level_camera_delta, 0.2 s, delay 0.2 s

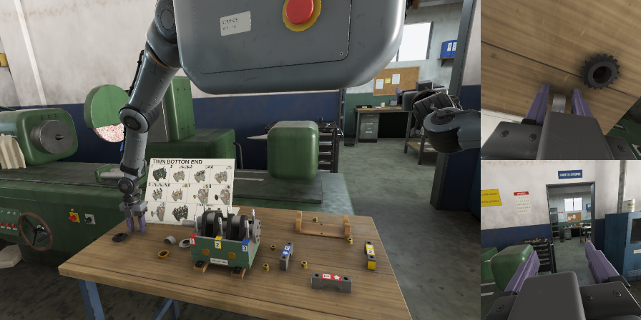R 534 37 796, 37 -19 91, 91 -10 -39, 80. L -466 549 941, -1 100 0, -99 -1 11, 40. Base. Camera 1370, -1 28 96, 100 5 0

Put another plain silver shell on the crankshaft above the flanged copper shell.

L500500500500500500460 B500500500
